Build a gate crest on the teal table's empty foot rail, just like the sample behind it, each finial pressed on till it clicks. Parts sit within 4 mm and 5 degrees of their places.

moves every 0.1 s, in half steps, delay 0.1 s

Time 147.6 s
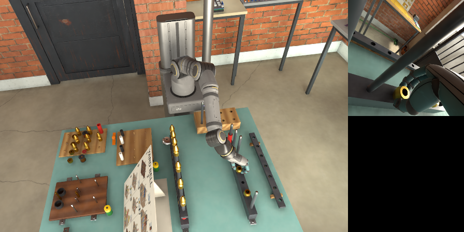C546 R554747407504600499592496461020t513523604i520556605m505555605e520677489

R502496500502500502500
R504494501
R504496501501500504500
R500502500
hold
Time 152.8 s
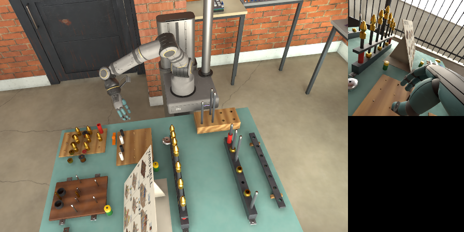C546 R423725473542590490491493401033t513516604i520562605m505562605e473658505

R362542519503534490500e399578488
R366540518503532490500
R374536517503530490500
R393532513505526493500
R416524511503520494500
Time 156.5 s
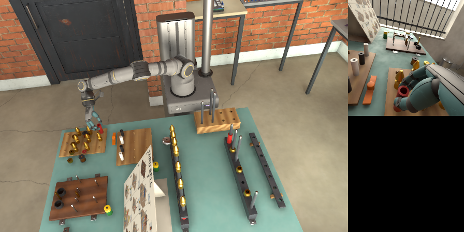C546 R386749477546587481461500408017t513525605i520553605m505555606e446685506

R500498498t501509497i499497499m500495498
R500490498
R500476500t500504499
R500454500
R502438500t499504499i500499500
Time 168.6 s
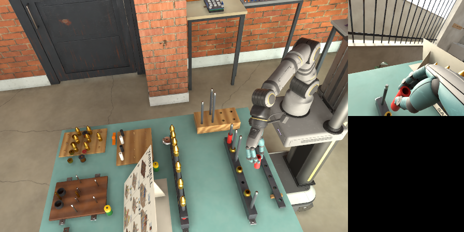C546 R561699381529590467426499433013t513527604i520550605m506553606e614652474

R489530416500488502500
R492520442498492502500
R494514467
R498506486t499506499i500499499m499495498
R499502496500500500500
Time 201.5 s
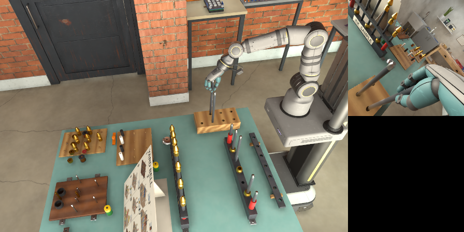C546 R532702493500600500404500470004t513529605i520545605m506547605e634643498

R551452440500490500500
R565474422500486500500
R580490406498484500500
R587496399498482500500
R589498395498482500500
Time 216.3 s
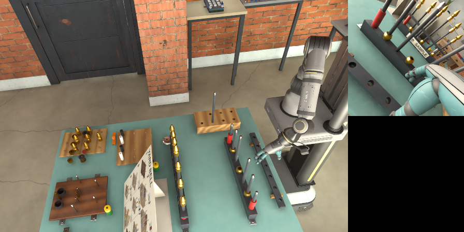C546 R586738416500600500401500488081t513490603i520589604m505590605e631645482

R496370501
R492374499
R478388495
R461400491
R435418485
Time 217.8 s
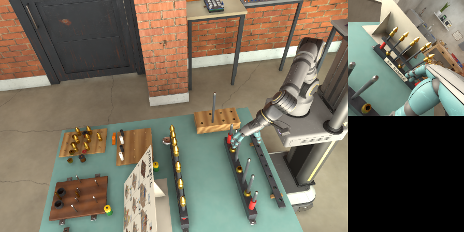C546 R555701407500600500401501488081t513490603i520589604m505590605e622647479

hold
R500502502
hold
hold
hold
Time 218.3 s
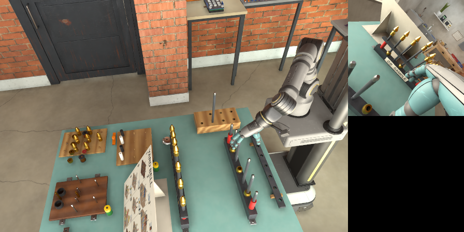C546 R555702407500600500401500488081t513490603i520589604m505590605e622647479

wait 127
R507510505t500508501i500493501m500496500
R521526509t500514501i500488501m500490500
R542554514t499515501i500486501m500488500
R560578518t499512500i500488500m500488500
R573598524t500511500i500489500m500488500
R579608527t500506500i500496500m500488500
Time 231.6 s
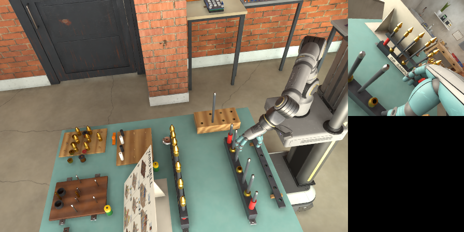C546 R562712409500600500401500488054t512507605i520572606m505576605e627646481

R583610528t500505500i500495500m500495500
R583610526t500501500i500499500m501500500
R581608525t500506499i500496499m500499499
R577602525t500501500i500498500m500497500
R562582521t500505500i500497500m500496500
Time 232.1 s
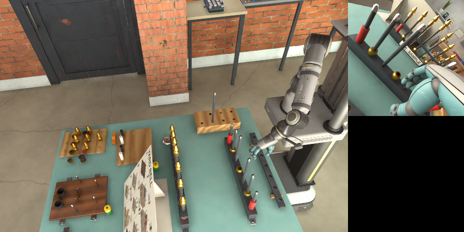C546 R579735414500600500401500488040t513514604i520566605m505568605e630645481

R544558514t500498500i500500501m500499500
R523530507i500501500
R510514503
hold
hold
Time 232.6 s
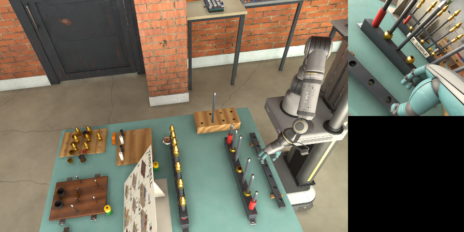C546 R587745416500600500401500488040t513513604i520566605m505566605e629646479

hold
R498508502
R498522502
R498544502
R498560502
R500560500
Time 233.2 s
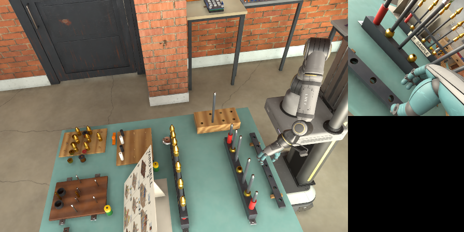C546 R586749416500600500401500488041t513513604i520566605m505566605e627647475

R500548500
R500526500
hold
R500502502500502500500
hold
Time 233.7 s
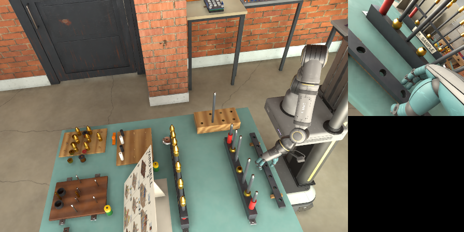C546 R587757416500600500401500488041t513513604i520566605m505566605e624650471

hold
R498498502t501505500i498494500m498494500
Rt501511501i498495501m498495502
Ri499495501m498495502
Rt501508500i499494500m500494500
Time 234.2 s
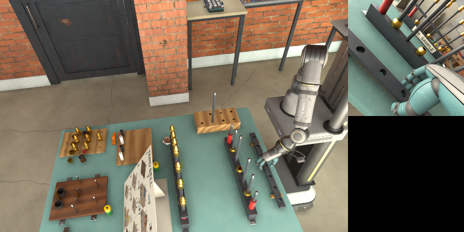C546 R587757416500600500401500489030t513519605i519562606m503562606e624650471

Ri499493500m500492499
Rt501507499i499493499m500493499
Rt501508498i500492498m500492498
Rt501509498i500492498m500492498
Rt500510498
Rt500512498
Rt500514497
Rt500515497
hold
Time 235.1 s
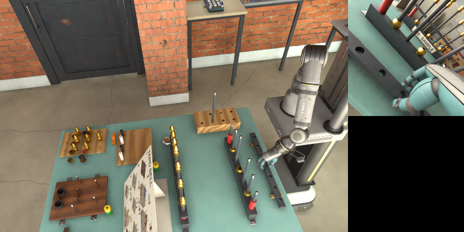C546 R586757416500600500401500489021t513522606i518556606m503556607e624650471

R500498502
R500492502
R500480502
R498458502
R498434502
R498406502
R498386502
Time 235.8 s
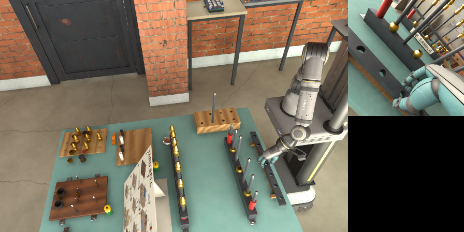C546 R587750416500600500401500489021t513522606i518556606m503556607e628647477

R498370502
R500364502
R496366499
R490374499
R477386495
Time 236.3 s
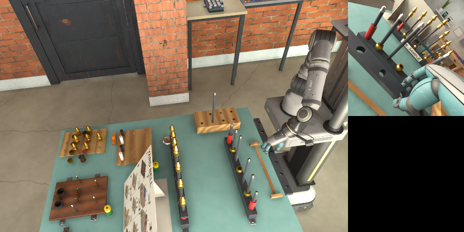C546 R586724416500600500401500489021t513522606i518556606m503556607e638643489

R459400490
R435416485
R414432478
R397442474500498500500
R391450471
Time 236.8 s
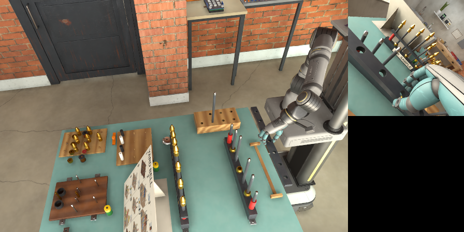C546 R575705413501600500401501489021t513522606i518556606m503556607e634643487

R396462476
R412478480
R433494485
R455506490
R477512495
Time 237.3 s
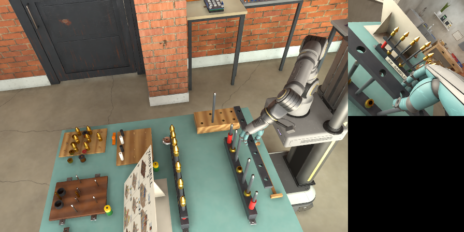C546 R557700408501600501401501488021t513522606i518556606m503556607e624647479

R490514501
R498510502
hold
hold
hold
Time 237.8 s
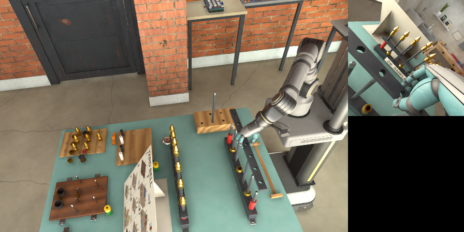C546 R555702407500600500401500488021t513522606i518556606m503556607e623647479

hold
R498500502502498500500
R498504502
R498508502
R500514502502498500500
R500522502
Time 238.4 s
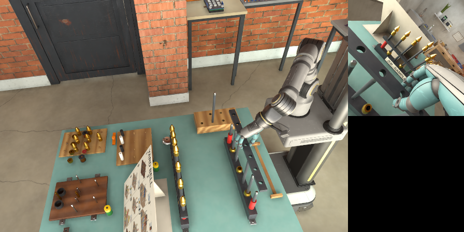C546 R554703407500600501401500487021t513522606i518556606m503556607e623648478

R500532502
R498542502
R500550502
R500544502
R500534502
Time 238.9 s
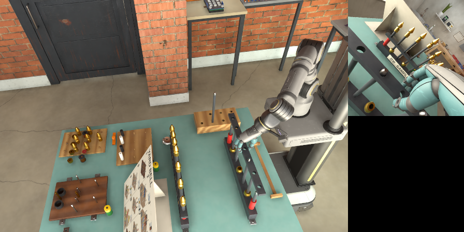C546 R554712407500600502401500487021t513522606i518556606m503556607e622648477

R500518502
hold
hold
hold
hold
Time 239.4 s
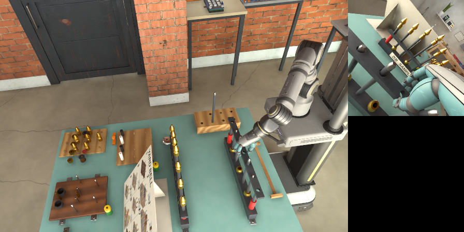C546 R554716407500600502401500487021t513522606i518556606m503556607e621649476

R498498502498500500500
R498504502
R499512504
R499522504
R500532502
R500546502
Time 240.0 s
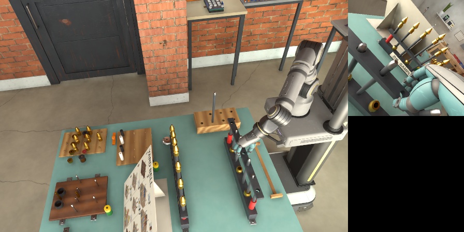C546 R554718407500600501401500487021t513522606i518556606m503556607e621649476

R500556502
R499562504
R500560502
R500548502
R500532502
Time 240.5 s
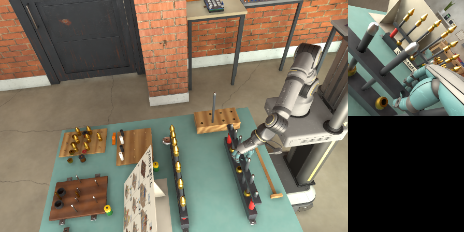C546 R554730407500600501401500487021t513522606i518556606m503556607e618651473

R499516504
hold
R500500502
hold
hold
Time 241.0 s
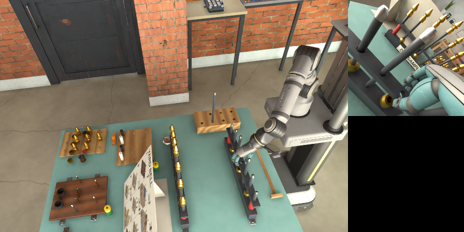C546 R554734407500600501401500487021t513522606i518556606m503556607e618652472

R500498502t499502499i500496499m500496499
Rt500499500i500499500m500499500
Ri500501500m500501500
Rt501500500i500502500m500502500
Rt500499500i500503500m500503500
Rt500498500i500503500m500503500
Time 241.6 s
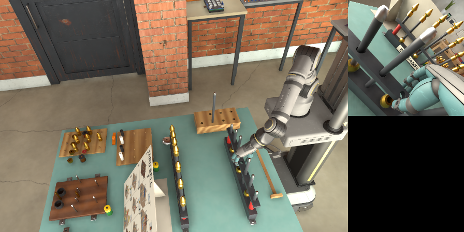C546 R554734407500600501401500487025t514520606i518558606m503558607e618652472

Rt500493499i500507499m501507499
Rt499493499i501507500m502507499
Rt499496499i501504500m502504499
hold
Ri501500499m501500499
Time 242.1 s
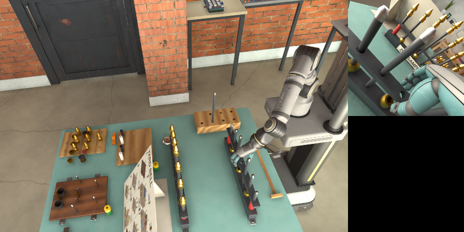C546 R554734407500600501401500487038t513514605i520565605m505565605e618652472

hold
R498492502
R498476502
R498448502
R500414502
R500386502
R500368502
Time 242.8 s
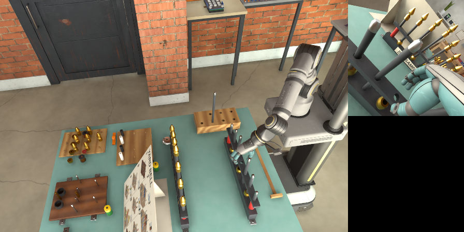C546 R554725407500600501401500487039t513513605i520565605m505565605e620649475

R497370510
R492382525
R485406552
R474436583500502500500
R466462612
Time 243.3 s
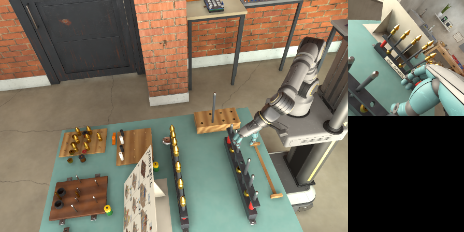C546 R553700412500600501401500486039t513513605i520565605m505565605e625646482

R460478628
R459484636
R459486636
R459488638
R459488636
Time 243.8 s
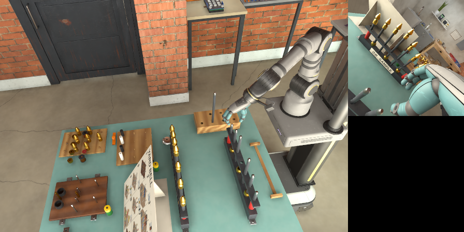C546 R545696438500600501401500487039t513513605i520565605m505565605e634643492

R459488636
R459486636498502498500
R459486634
R460488630
R466490612
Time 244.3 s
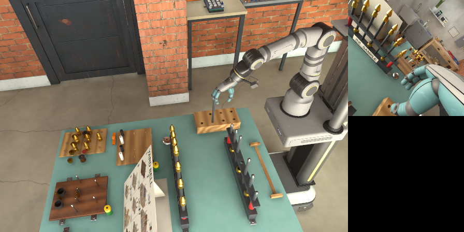C546 R537693466501600500401501488039t513513605i520565605m505565605e637642496

R474492587
R484494554
R490496527
hold
R498500502
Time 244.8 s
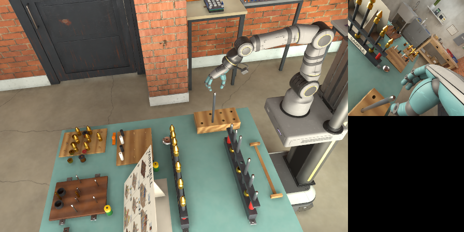C546 R533692480501600500401501488039t513513605i520565605m505565605e636642497

hold
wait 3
R500502500
hold
hold
R498500500
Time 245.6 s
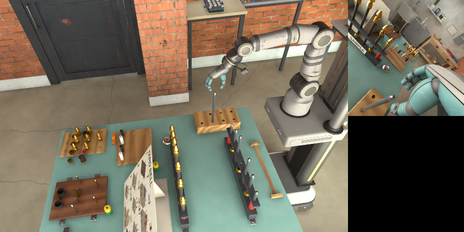C546 R533692480501600500401501488039t513513605i520565605m505565605e636642497

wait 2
R500510500t500503500i500498500m500497500
R500526500i500499500m500499500
R500552500t501508499i500497500m500497499
R500574502500500502500t500501500i500499500m501500500
R500592502t500505499i500498500m500497500
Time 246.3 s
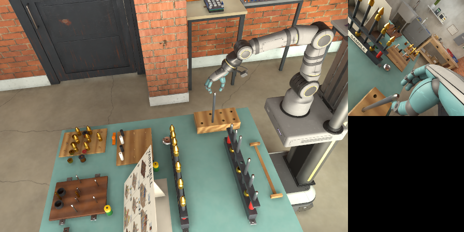C546 R533699480501600500401501488031t513519604i520563605m505562605e635642496

R500594502t500499500m500499500
R500578500t500504499
R500554500t500498500
R500530500
hold
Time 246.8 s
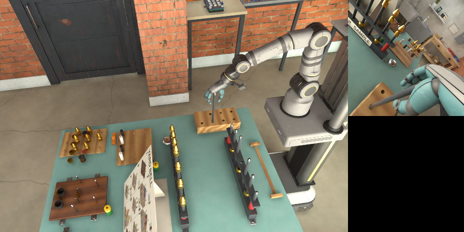C546 R533714480500600500401500488030t513519604i520562605m505561605e632643496

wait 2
Rt500502500i500498500m500498500
R498498502t500504500i500496500m500496500
Ri500496500
Rt500503500i500496500m500496500
R498500502t500503500i500496500m500496500
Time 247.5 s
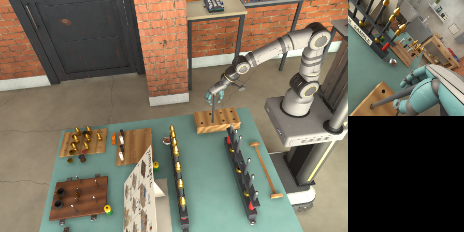C546 R533714480500600500401500488023t513522604i520557605m505557605e632643496

Ri500496500m500496500
Rt500503500i500496500m500496500
Rt500503500i500496500m500496500
Rt500503500i500496500m500496500
Rt499503500i500496500m500496500
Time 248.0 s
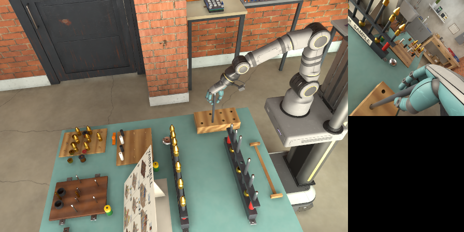C546 R533714480500600500401500488013t513526604i520551605m505551605e632643496

Rt499503500i500496500m500496500
Rt500504500i500497500
Rt500504500
Rt500502500
Rt501507497i499496498m500497498
Rt501512495i499494497m499494497
Rt501513495i499494497m499494497
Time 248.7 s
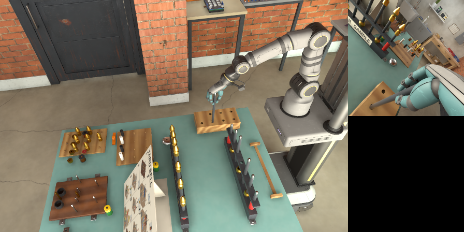C546 R533714480500600500401500488005t513530604i520547605m505547604e632643496

Ri499494498m500494497
hold
hold
hold
hold
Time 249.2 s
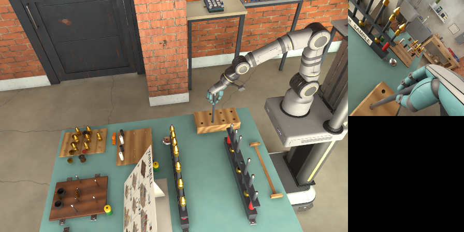C546 R533714480500600500401500488004t513530604i520547605m506547604e632643496

hold
hold
hold
hold
Rt500508499i498494498m499495498
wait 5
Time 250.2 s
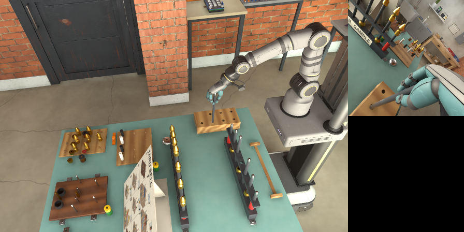C546 R533714480500600500401500488004t512530605i520546605m505547605e632643496

hold
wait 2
R500490502
R500476502
R498448502
R498424498
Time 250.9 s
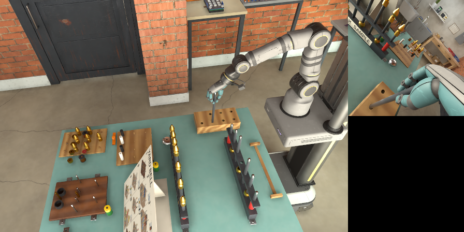C546 R533711480500600500401500488004t512530605i520546605m505547605e633643496

R495404489500498500500
R493400477500496500500
R486410456500492500500
R480428437500488500500
R474444414498484502500
